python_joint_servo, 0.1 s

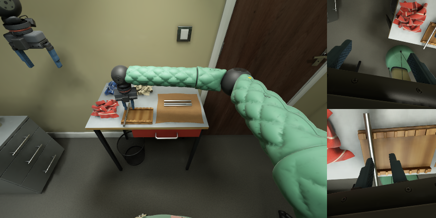R joints 78 10 -90 95 78 -90 76, 681 199 869, -1 -1 -100, 17 -99 0, 30. L joints 114 75 -102 110 99 -98 36, 668 505 1137, 0 0 -100, 0 -100 0, 110. Torso joints 658. Base. Head 0 46. Camera 144 7 1418, 69 0 -72, 0 -100 0
right.servo_j([1.362, 0.175, -1.562, 1.666, 1.365, -1.563, 1.324])
right.gripper.move(0.030)
left.servo_j([1.997, 1.307, -1.782, 1.926, 1.737, -1.717, 0.620])
left.gripper.move(0.110)
torso.move(0.658)
base.move(0.000, 0.000, 0.000)
head.move(0.000, 0.800)

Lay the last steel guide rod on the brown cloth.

right.servo_j([1.351, 0.157, -1.560, 1.666, 1.347, -1.560, 1.446])
right.gripper.move(0.031)
